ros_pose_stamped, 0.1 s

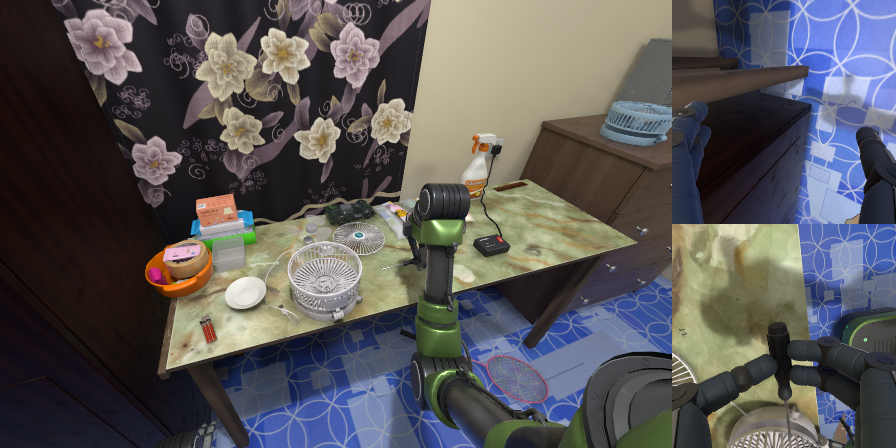R 559 -384 830, -4 -10 -99, -100 6 3, 8, tips 0 -14 130, 12 11 130, -12 11 130. L 413 216 439, 50 -1 -87, -86 2 -50, 126, tips 0 75 145, 12 -74 147, -12 -74 147. Camera 116 -26 1354, 76 -23 -61, -29 -96 0
right_pose: {position: {x: 0.5592, y: -0.3841, z: 0.8301}, orientation: {x: 0.684, y: -0.728, z: 0.022, w: 0.049}}
right_gripper: {position: 0.0081}
right_thumb: {thumb_x: 0.0000, thumb_y: -0.0141, thumb_z: 0.1297}
right_index: {index_x: 0.0115, index_y: 0.0111, index_z: 0.1299}
right_middle: {middle_x: -0.0115, middle_y: 0.0110, middle_z: 0.1299}
left_pose: {position: {x: 0.4125, y: 0.2160, z: 0.4390}, orientation: {x: -0.674, y: 0.692, z: -0.185, w: 0.182}}
left_gripper: {position: 0.1261}
left_thumb: {thumb_x: 0.0000, thumb_y: 0.0752, thumb_z: 0.1454}
left_index: {index_x: 0.0115, index_y: -0.0741, index_z: 0.1465}
left_middle: {middle_x: -0.0115, middle_y: -0.0741, middle_z: 0.1465}

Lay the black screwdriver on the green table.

right_pose: {position: {x: 0.5583, y: -0.3873, z: 0.7691}, orientation: {x: 0.697, y: -0.717, z: 0.000, w: 0.001}}
right_gripper: {position: 0.0000}
right_thumb: {thumb_x: 0.0000, thumb_y: -0.0054, thumb_z: 0.1251}
right_index: {index_x: 0.0115, index_y: 0.0028, index_z: 0.1240}
right_middle: {middle_x: -0.0115, middle_y: 0.0018, middle_z: 0.1230}
